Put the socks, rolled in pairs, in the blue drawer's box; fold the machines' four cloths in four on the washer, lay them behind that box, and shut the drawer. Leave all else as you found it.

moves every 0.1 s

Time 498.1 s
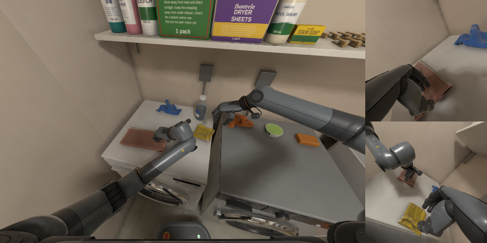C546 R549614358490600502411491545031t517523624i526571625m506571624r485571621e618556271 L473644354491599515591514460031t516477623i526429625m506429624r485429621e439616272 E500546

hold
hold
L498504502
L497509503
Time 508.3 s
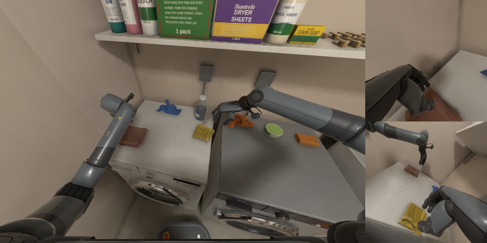C546 R549614358490600502411491545031t517523624i526571625m506571624r485571621e618556271 L419626377524595518582490443031t517477624i526429625m506429625r485429621e414610270 E500546

L514496505505510506500
L509498503504506503500
L502499501502502501500
L500500500
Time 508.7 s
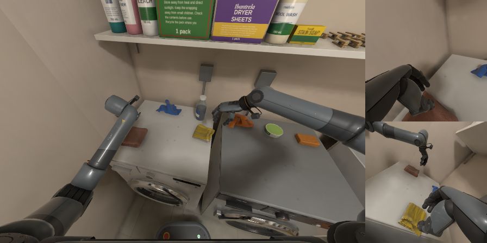C546 R549614358490600502411491545031t517523624i526571625m506571624r485571621e618556271 L423624378520596521576498435031t517477624i526429625m506429625r485429621e414610269 E500546

hold
L499501500499499500500t500497500i500502500m500503500r500503500
L493506497497496501500t500496500i500501500m500501500
L488512494496492501500t501489498i500505499m500503499
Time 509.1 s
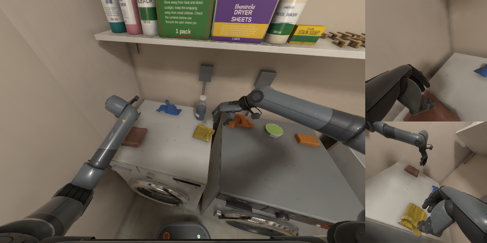C546 R549614358490600502411491545031t517523624i526571625m506571624r485571621e618556271 L422625378519596519578498437028t517475624i526430625m506431625r485431621e414610269 E500546

L485515493495490501500t500499500i500501500m500501500e499499500
L485515493494490501500t500494499i500503500m500503500e499498502
L485514494494490502500t499504501i500500501m500501501
L486515495495490502500t500498500i500501500m500501500r500502500
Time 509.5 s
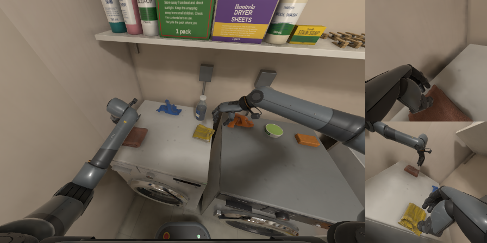C546 R549614358490600502411491545031t517523624i526571625m506571624r485571621e618556271 L414633375514598513587494452021t517471623i525433625m506433625r486432621e414610270 E500546

L486515495495491501500t500502501i500501500m500502500
L486515495495491501500t500497499i500502499r500502500
L487515496495492501500t501493498i500505499m500503499
L487516496494492500500t500501500i500501500m500501500
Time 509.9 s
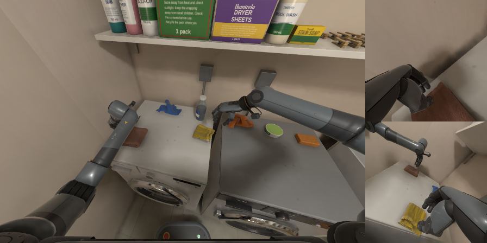C546 R549614358490600502411491545031t517523624i526571625m506571624r485571621e618556271 L408640372511599507593492464015t517467622i525436624m506435624r486434621e415610271 E500546

L487516496494492500500
L488514497495492501500
L493508498m500499500
hold
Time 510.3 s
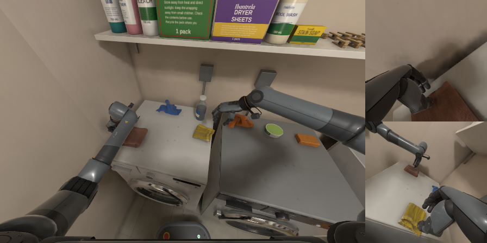C546 R549614358490600502411491545031t517523624i526571625m506571624r485571621e618556271 L404645371511599502596490473020t517471623i525435624m506435625r486434621e416609273 E500546

hold
hold
hold
L498505501499500498500
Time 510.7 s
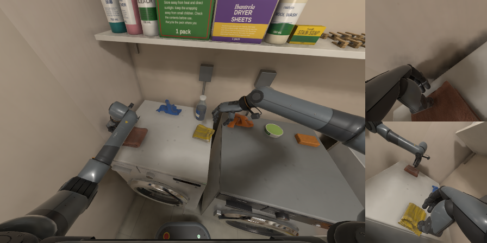C546 R549614358490600502411491545031t517523624i526571625m506571624r485571621e618556271 L404645371511599502596490473020t517472623i525435624m506434624r486434621e416609273 E500546

L496509501499500495500
L496509501499500495500
L496509501499500495500
L497508500
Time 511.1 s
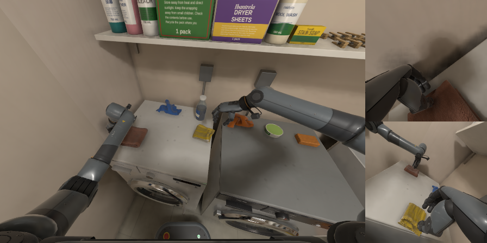C546 R549614358490600502411491545031t517523624i526571625m506571624r485571621e618556271 L403649372518598500595483473020t517472623i525435624m506434624r486434621e417608274 E500546

L499506500
L500505500
L500505500
hold
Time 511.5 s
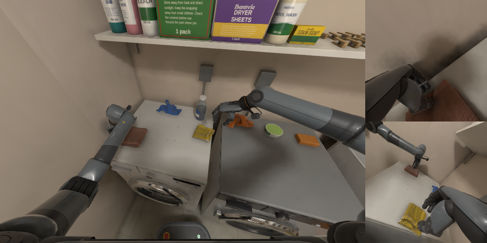C546 R549614358490600502411491545031t517523624i526571625m506571624r485571621e618556271 L402651372518598501595482473021t517472623i525435624m506434624r486434621e417609274 E500546

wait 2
L500502500
Lt500498500i500501500m500502500r500502500
L501501499t500496499m500501500r500505500
L502501499t501490498i500504499m500502499
L502502499t502483495i499508498m500504498r500504500
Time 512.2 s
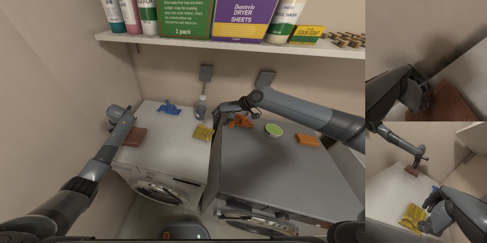C546 R549614358490600502411491545031t517523624i526571625m506571624r485571621e618556271 L403651372518598501595482473014t517467623i525437624m506436624r486439621e417609274 E500546

L502501500t500498500i500503500m500504500
L502500500t500504501i500498501m500499501r500502500
L502500499t500497499i500502499m500501500r500502500
L502500499t502484494i499509497m500504498r500502500
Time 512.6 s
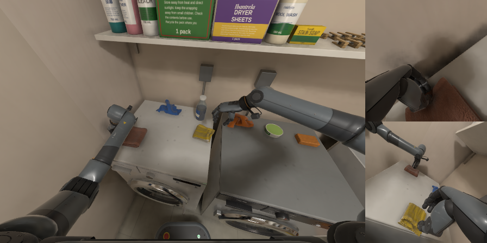C546 R549614358490600502411491545031t517523624i526571625m506571624r485571621e618556271 L404652371518598500595482473007t517463621i525440623m506438624r486441621e417609273 E500546

L502500499t502479492i499512496m500507498
Lm500505498
L502500500i499507498m500504499r500502500
L502499500t502491496i499508497
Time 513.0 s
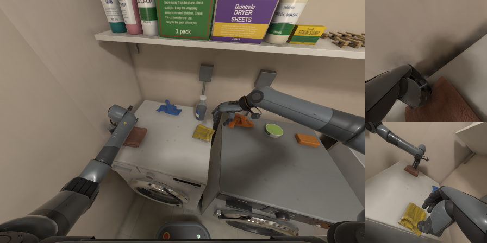C546 R549614358490600502411491545031t517523624i526571625m506571624r485571621e618556271 L405652371518598500595482473000t517452618i524444623m506444622r486443621e418609273 E500546

L502499499i499509497m500503500r500502500
Lt502490496i499510496r500502500
Lm500503499r500502500
Lt503489496r500502500
Lm500503499
Li499511496r500501500
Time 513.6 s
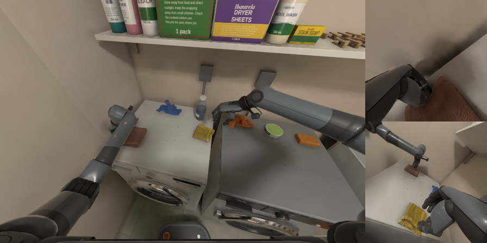C546 R549614358490600502411491545031t517523624i526571625m506571624r485571621e618556271 L405651371518598500595483473000t517451619i524444623m506445623r487446621e418609273 E500546

Lt503489495r500501500
Lm500504499
Lt503488495i499512496r500501500
L500499500
L498495501t502495498i499508497m500501499r500499500
L496490502t501506502i500501499m500497500r500496500
L497491501t500519504i501491501m500491501r499489500
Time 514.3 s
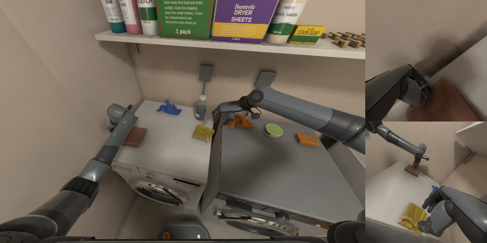C546 R549614358490600502411491545031t517523624i526571625m506571624r485571621e618556271 L404649371518598501595483473000t517453620i524444624m506445623r487445621e417609274 E500546

L499495500t500525504i501486501m500488501r499484500
L500497500i501486501m500486501
L500497500r499492500
L500497500t500504500
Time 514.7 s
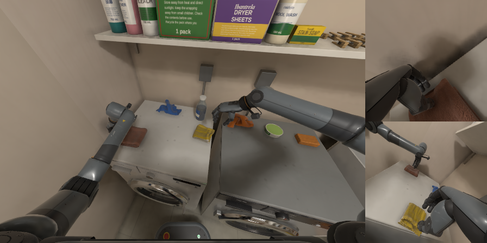C546 R549614358490600502411491545031t517523624i526571625m506571624r485571621e618556271 L404648371518598500595483473030t517476624i526430625m506430624r485430621e417609274 E500546

L501498500
L501503499r500499500
L502508499
L501509499
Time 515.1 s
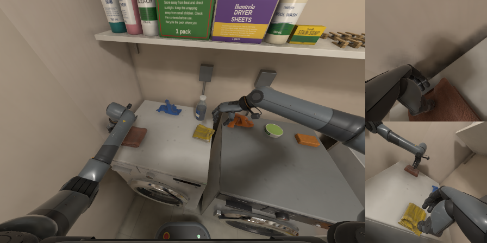C546 R549614358490600502411491545031t517523624i526571625m506571624r485571621e618556271 L405649371518598500595483473032t517477624i526429625m506429624r485429621e417609274 E500546

L500506500
L500505500
L501505500
hold
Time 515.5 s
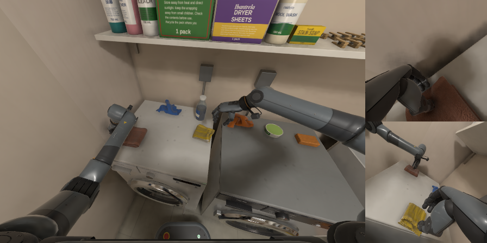C546 R549614358490600502411491545031t517523624i526571625m506571624r485571621e618556271 L405651371518598501595482473032t517477624i526429625m506429624r485428621e418609274 E500546

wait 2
L500503500
Lt500498500i500502500m500502500r500502500
L501502499t500495499i500503499m500501500r501506500e497499500
Lt501489498i500506499m500502500e497499500
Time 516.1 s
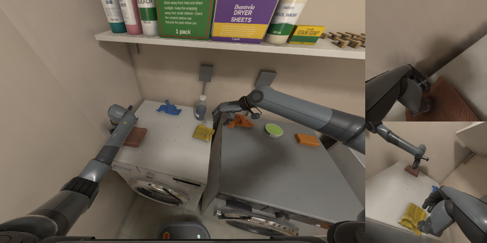C546 R549614358490600502411490545031t517523624i526571625m506571624r485571621e618556271 L405651371518598501595482473028t517476623i526431624m506430624r486432621e417609274 E500546

L502502499t502481495i499510498m500505499
L502502499t503476493i499512497m500506498r500502500
L502502499t502479493i499511497m500507498r500502500
L502502499i499508498m500506499r500504500
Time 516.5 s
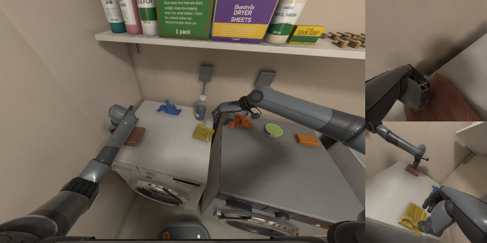C546 R549614358490600502411490545031t517523624i526571625m506571624r485571621e618556271 L406651371518598501595483473003t518458619i525440623m506436623r486435621e417609273 E500546

Lt501489496i499508498
L502502499i499509497m500504499r500504500
L503501499t502488496i499510497m500505499r500504500
L503501499
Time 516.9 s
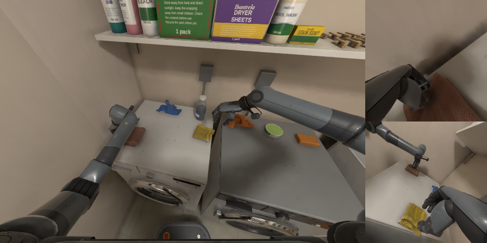C546 R549614358490600502411491545031t517523624i526571625m506571624r485571621e618556271 L407651371518598501595483473001t518457619i525440623m506439623r486440621e418610273 E500546

L502501499t502488495i499511497m500505499
L502501499t502487495i499512496m500505499r500502500
L502502498i499513496r500502500
L503501498t502486494m500505498r500502500
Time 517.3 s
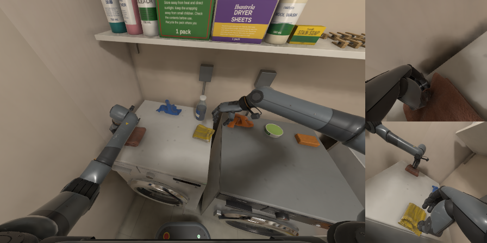C546 R549614358490600502411491545031t517523624i526571625m506571624r485571621e618556271 L408651370518598501595483473001t518457620i525440624m506440624r486442621e418610273 E500546

Lm500506498r500502500
L502501499t502485494i499514495r500502500
hold
L501501500m500506498r500502499
Lt502484493
hold
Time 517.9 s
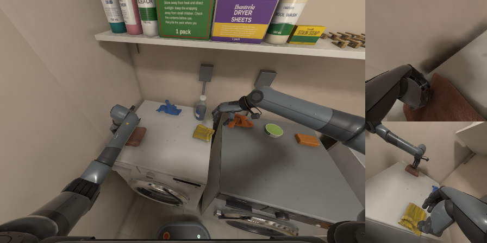C546 R549614358490600502411491545031t517523624i526571625m506571624r485571621e618556271 L408651370518598501595483473000t518457621i525440624m506441624r487445621e418610273 E500546

Li499515495r500501500
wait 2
Lt502483493m500507498r500501500
L501501500m500507497
L503497499501499499500i499515494r500501500
L505491499502498498500t502482492i499516494r500502500
L506488499502498498500m500507497
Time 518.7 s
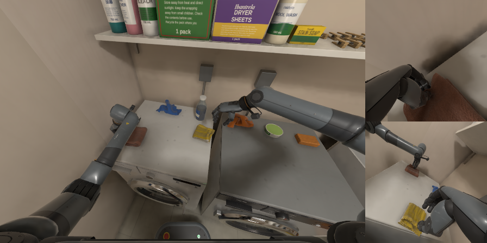C546 R549614358490600502411491545031t517523624i526571625m506571624r485571621e618556271 L410649370520598502595482474000t518457621i525440625m506442624r487446621e418610272 E500546

L508486498502499498500
L510484498501499497500
L512482498500499497500
L514482497500500497500
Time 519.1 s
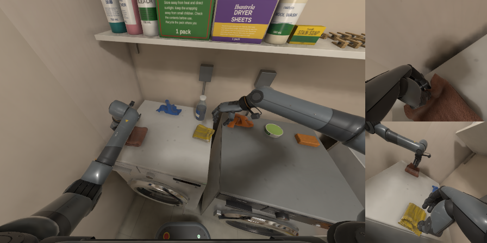C546 R549614358490600502411491545031t517523624i526571625m506571624r485571621e618556271 L414642369523597504595478476000t518457621i525441625m506442624r487447621e420611272 E500546

L514484497499500498500
L514487497499500498500
L514490497
L512494497
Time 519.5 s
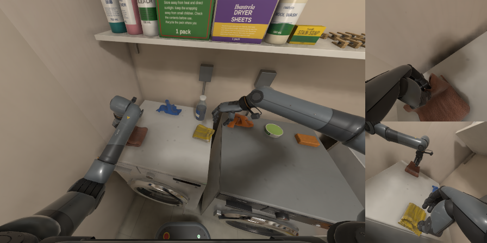C546 R549614358490600502411491545031t517523624i526571625m506571624r485571621e618556271 L420636368526596504594476476000t518457621i525441625m506442624r487447621e422611273 E500546

L510497497500500499500
L505503498499500498500
L501507499499500498500
L498509501499500497500
